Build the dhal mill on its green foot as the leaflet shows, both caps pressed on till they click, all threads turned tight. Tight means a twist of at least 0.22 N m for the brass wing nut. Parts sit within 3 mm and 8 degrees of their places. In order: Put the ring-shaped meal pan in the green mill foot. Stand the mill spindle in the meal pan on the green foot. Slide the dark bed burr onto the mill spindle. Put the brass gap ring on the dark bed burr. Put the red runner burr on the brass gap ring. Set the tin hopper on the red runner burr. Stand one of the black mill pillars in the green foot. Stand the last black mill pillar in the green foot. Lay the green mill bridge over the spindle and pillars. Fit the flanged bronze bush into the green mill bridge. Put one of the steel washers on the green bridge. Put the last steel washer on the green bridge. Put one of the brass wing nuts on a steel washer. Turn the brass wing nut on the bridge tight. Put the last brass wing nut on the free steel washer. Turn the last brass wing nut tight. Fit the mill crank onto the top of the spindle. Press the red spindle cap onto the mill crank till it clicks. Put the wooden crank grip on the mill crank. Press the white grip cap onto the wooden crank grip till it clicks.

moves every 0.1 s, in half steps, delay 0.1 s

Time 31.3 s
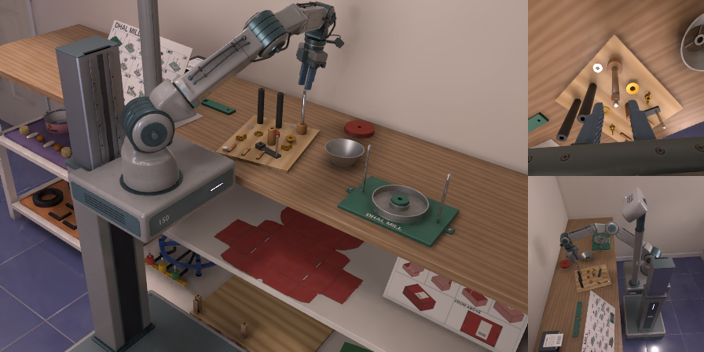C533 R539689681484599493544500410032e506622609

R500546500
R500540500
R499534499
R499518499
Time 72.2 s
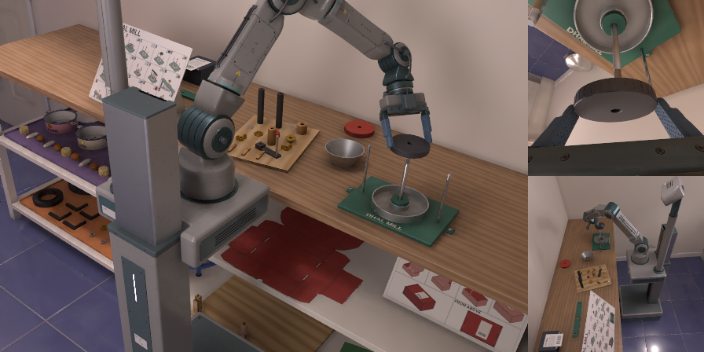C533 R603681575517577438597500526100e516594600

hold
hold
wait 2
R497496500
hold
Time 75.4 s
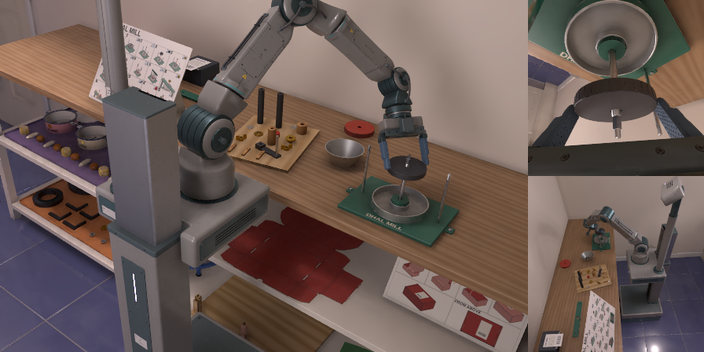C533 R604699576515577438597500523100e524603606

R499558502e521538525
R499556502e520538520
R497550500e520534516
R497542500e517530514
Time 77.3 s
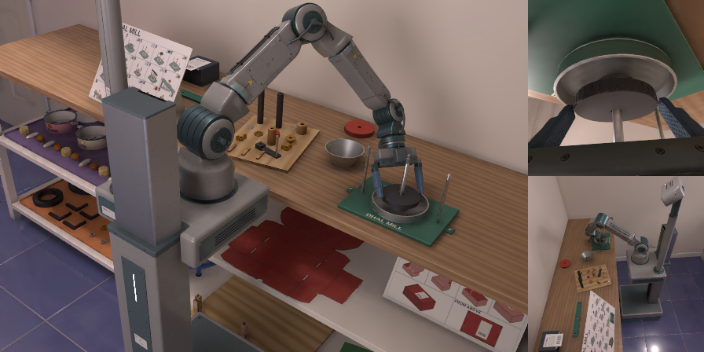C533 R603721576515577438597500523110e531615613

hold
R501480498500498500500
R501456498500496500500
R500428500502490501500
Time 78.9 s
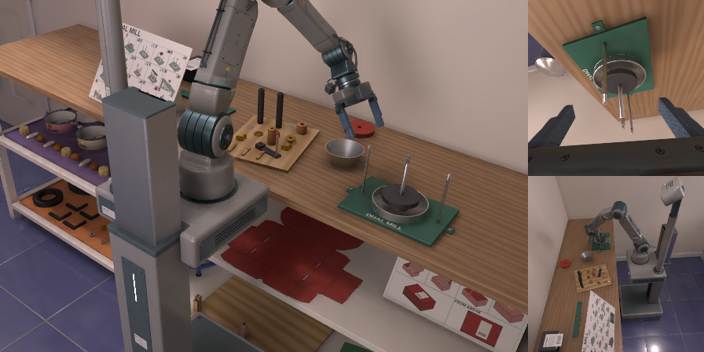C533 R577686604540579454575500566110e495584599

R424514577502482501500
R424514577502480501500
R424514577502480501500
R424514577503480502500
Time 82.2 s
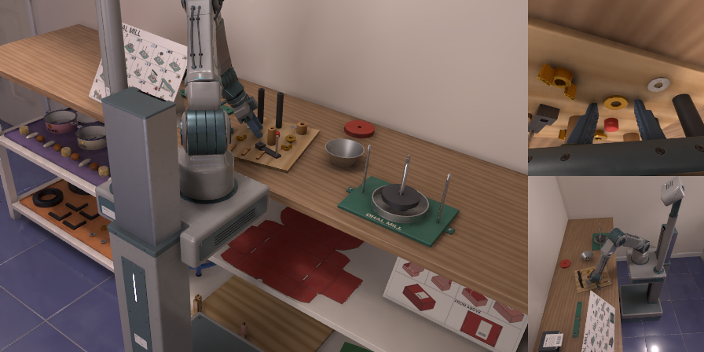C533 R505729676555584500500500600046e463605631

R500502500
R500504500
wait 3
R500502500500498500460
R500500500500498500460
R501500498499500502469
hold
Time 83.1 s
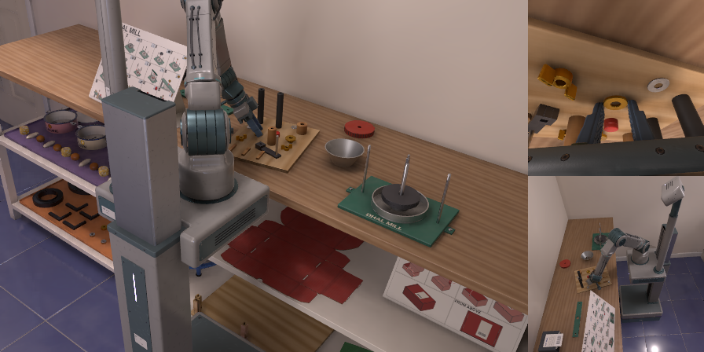C533 R505729676555584500500500600031e462605631

R501502498500500500500
hold
hold
hold
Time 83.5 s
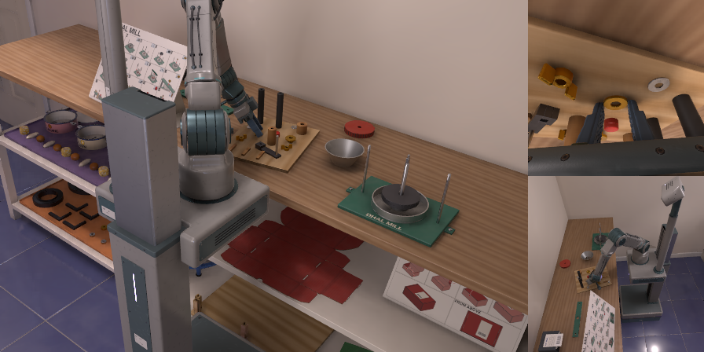C533 R505729675554584500500500600031e463605631

hold
R501480498500504500500
R502456497500508500500
R513430487500514500500
R525416474500522500500
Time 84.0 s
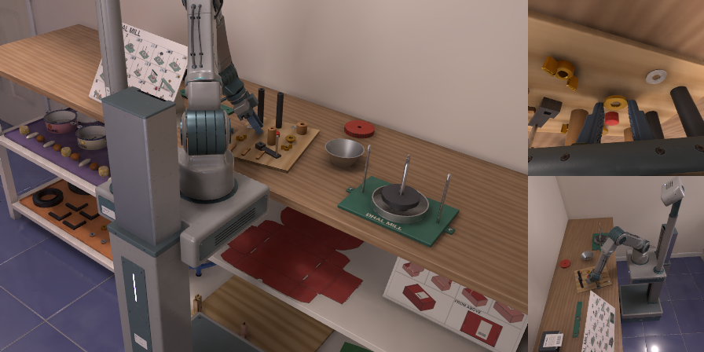C533 R505724675554584499502500600031e464602628

R541418458500526500500
R556430442500526500500e524458450
R567448431498526499500
R572462425498524499500
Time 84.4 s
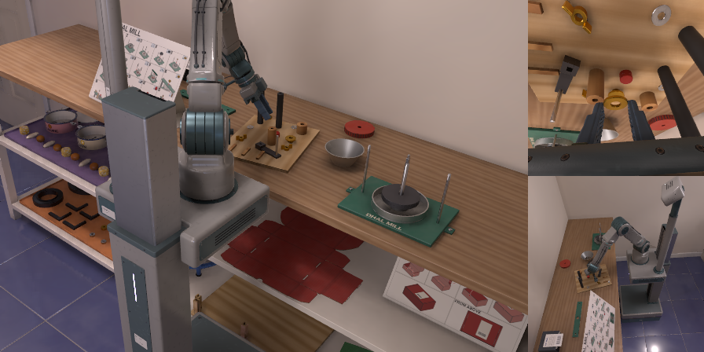C533 R513708667553584490519499598031e469592617

R576472423500522500500
R576476423500522500500
R576478423500522500500
R575478424500522500500
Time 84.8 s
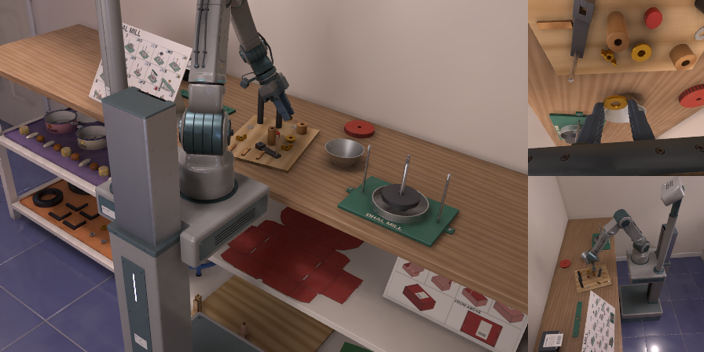C533 R529701650551584481536500593031e476586609

R576478423500522500500
R576478423498522499500
R575478421498522499500
R575476421500522500500
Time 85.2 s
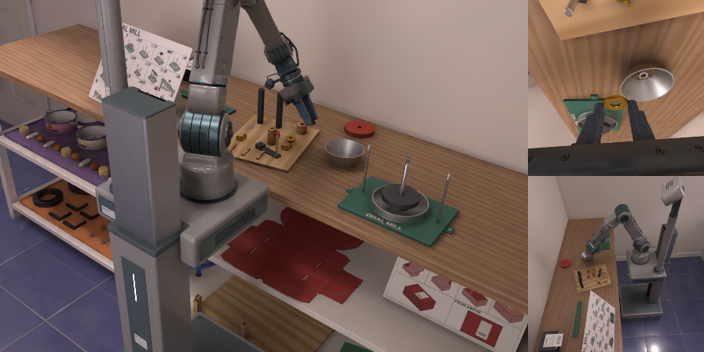C533 R546696634547584473551500586031e482583602

R576476423500522500500
R576478423500522500500
R575478424498522499500
R575476424498522499500
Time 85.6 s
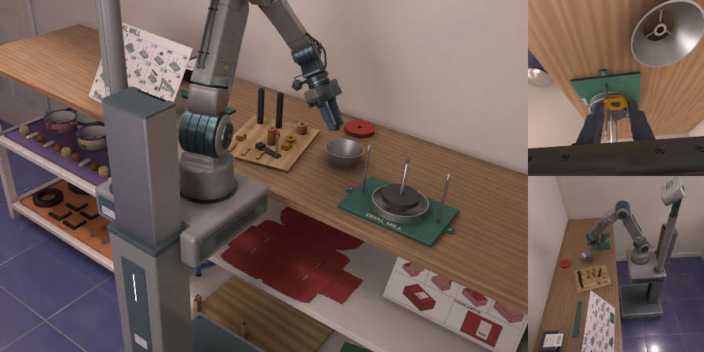C533 R562692617541584465564500577031e489582597

R573478423500522500500e529506495
R575478424500522500500
R575478424500522500500
R575478424498522499500
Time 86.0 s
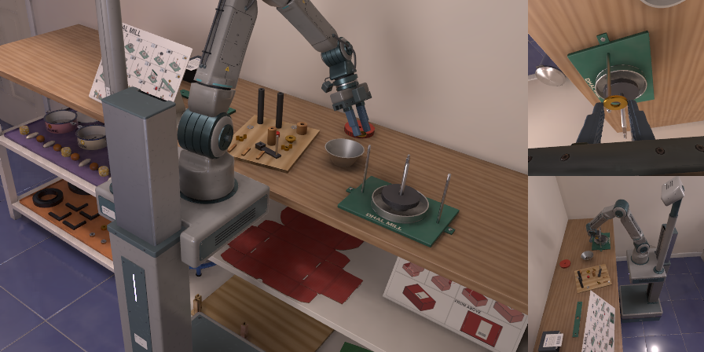C533 R578687601535584459576500565031e496583595

R576480423498518499500
R574482426500516500500
R570490428500520500500
R561498436498522499500
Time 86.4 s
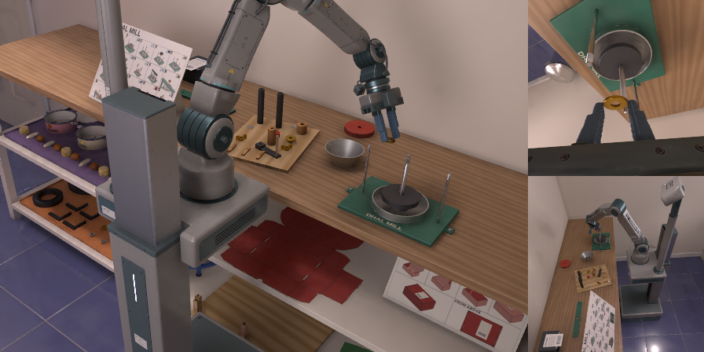C533 R595683585528584454585501553031e506586594

R541508458498518499500
R519514479501514498500
hold
hold
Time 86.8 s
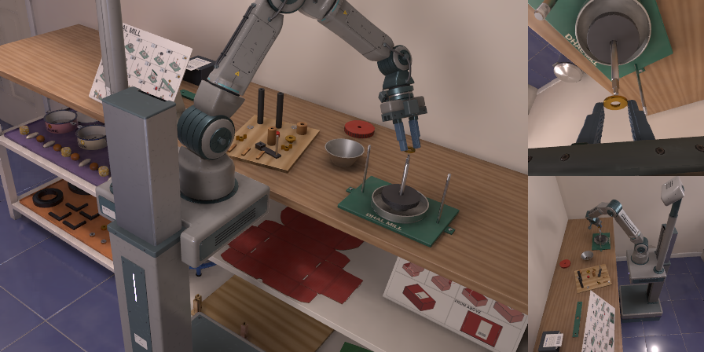C533 R604684575522584450591500541031e515591595

R499500502
hold
R500502500
R500506500
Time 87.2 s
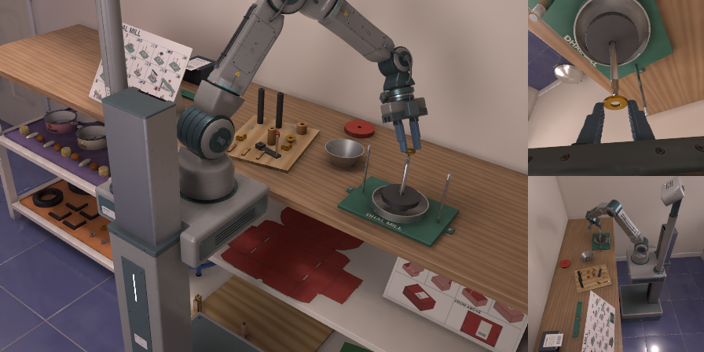C533 R604684575522584450592500540031e516591595

R500512500
R500518500
R500522500
R500520500
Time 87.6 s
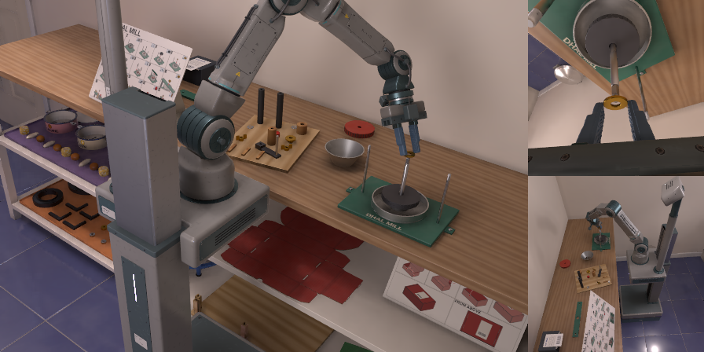C533 R604687575522584450592500540031e517592595

R500514500
R500508500
hold
hold
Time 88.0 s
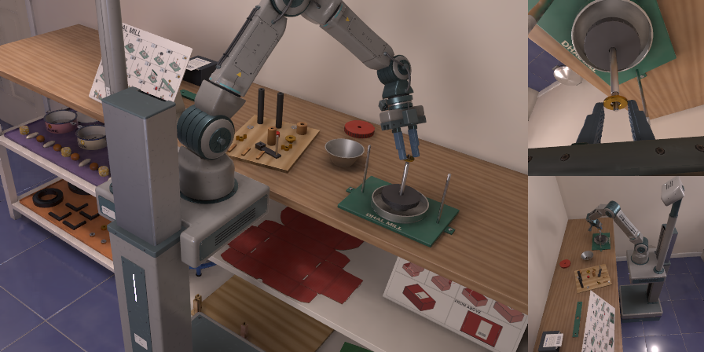C533 R604690575522584450592500540031e518593596

hold
R499520502
R500542500
R500560500
R500566500
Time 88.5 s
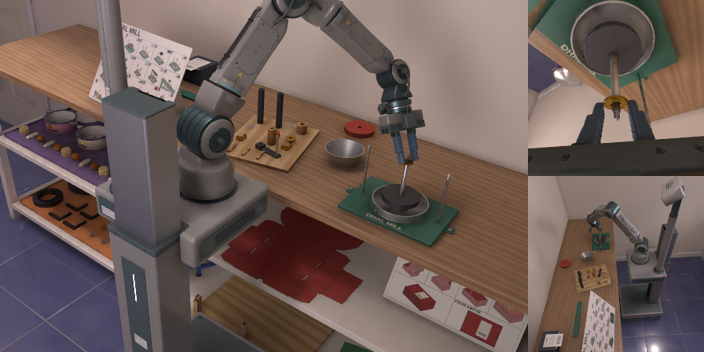C533 R604694575522584450592500540031e520595598

R500568500
R500566500
R498562499e522536527
R498556499e520534526
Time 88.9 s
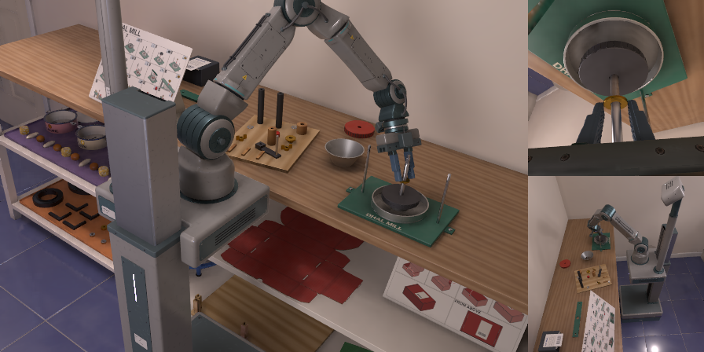C533 R604709575522584450592500540031e525602602

R499540502e516526515
R502524501
R500510500
hold
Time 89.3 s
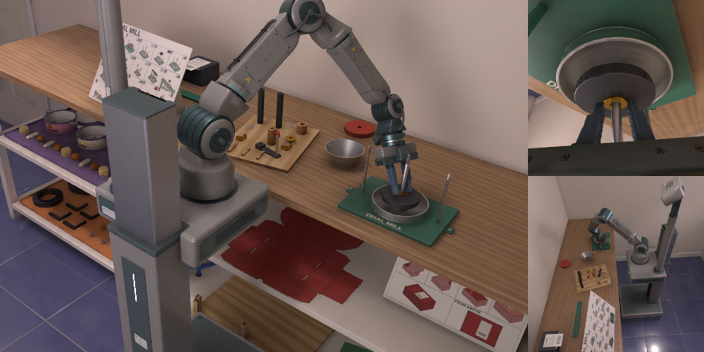C533 R604718575522584450592500540031e529607606

hold
hold
R500500500500500500511
hold
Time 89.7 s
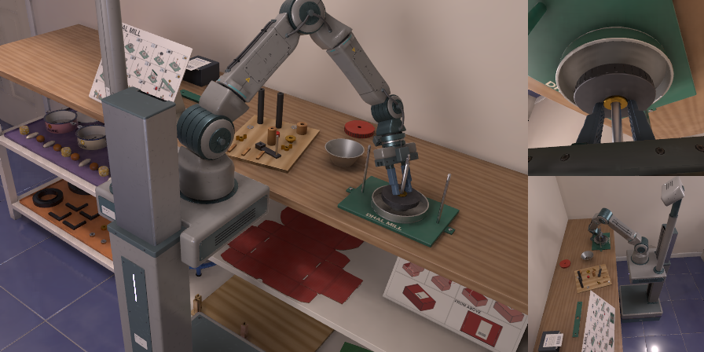C533 R604718575522584450592500540031e529607606

hold
hold
hold
hold
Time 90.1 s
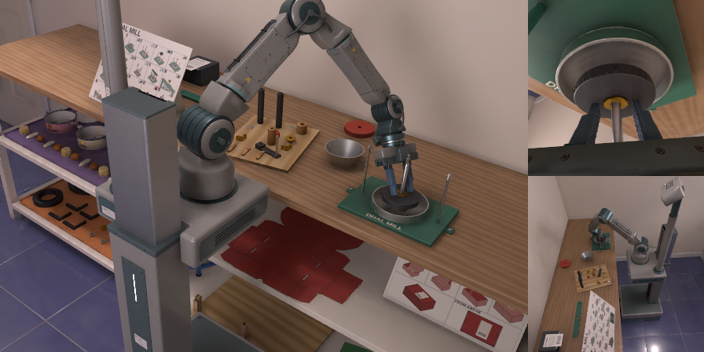C533 R604718575522584450592500540042e529607606

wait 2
R500480500
R500456500500496500500
R500428500500492500500
R502410501500488500500
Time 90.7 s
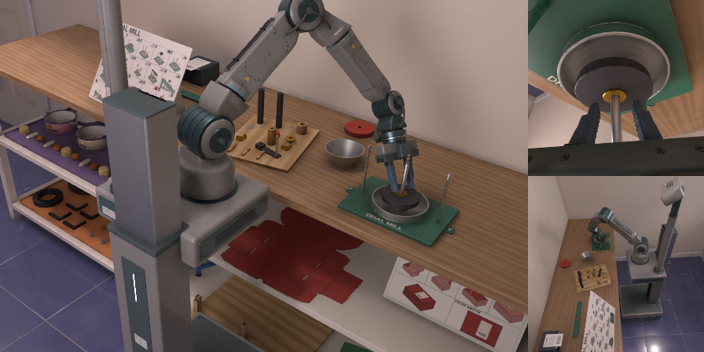C533 R604714575523584450591500541042e527605604

R502398501500486500500
R502394501500486500500
R501392506499484502500
R502396517499484502500
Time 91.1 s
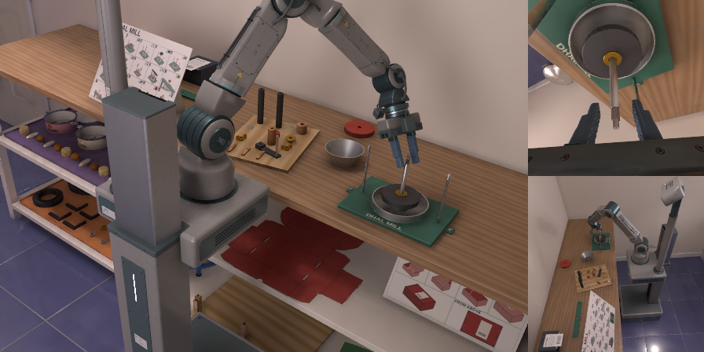C533 R604693575527584453587500550042e517593596

R499414543500480500500
R496438570500478500500
R494476592500478500500
R494510602500480500500
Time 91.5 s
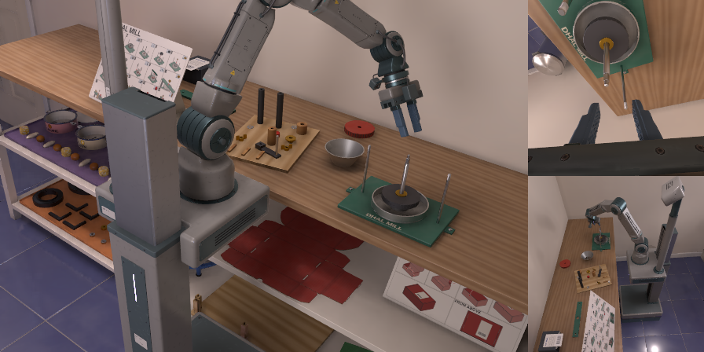C533 R604674584534584457578500562042e508586590

R492532603500482500500
R492540603500484500500
R492544601500486500500
R493544599500486500500
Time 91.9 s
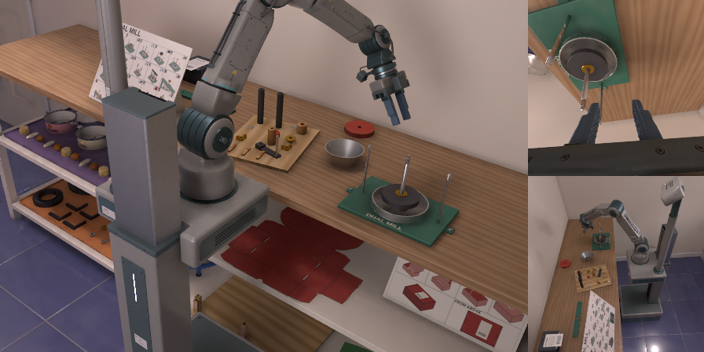C533 R602679606539584462569500572042e508588598

R492544601500486500500e504532554
R489542601500484500500
R490542599501484498500
R492544598501486498500
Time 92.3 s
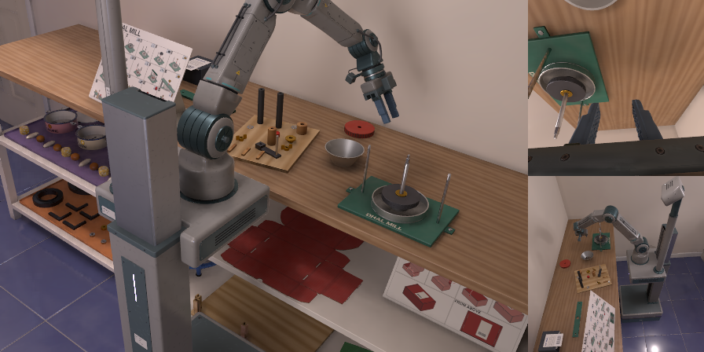C533 R600688628543584466561501579042e509595609

R492544601500486500500
R491544602500484500540
R492542601500484500540
R490542599500484500540
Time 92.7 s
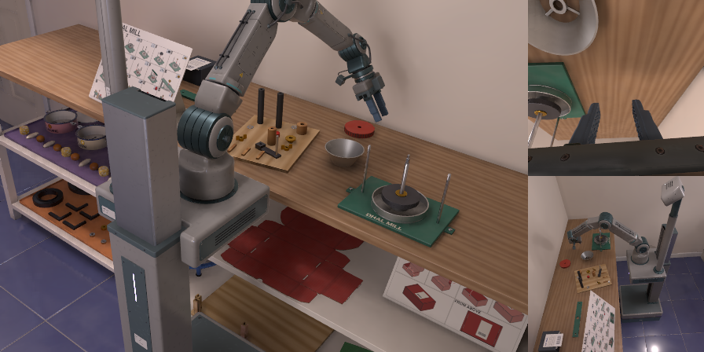C533 R598697649546584471552501585044e511605619

R492542601500484500535
R490544599501486498500
R490544599503488500500
R490546599502488501500
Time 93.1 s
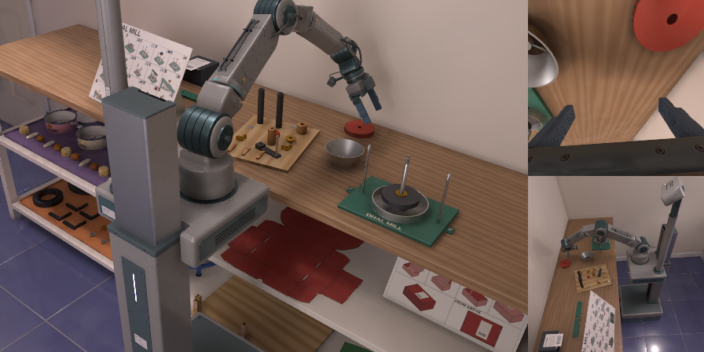C533 R596707670549584476542501591110e513617629

R493548589500488500500
R493550576500486500500
R495542552501486498500
R498532529501488498500
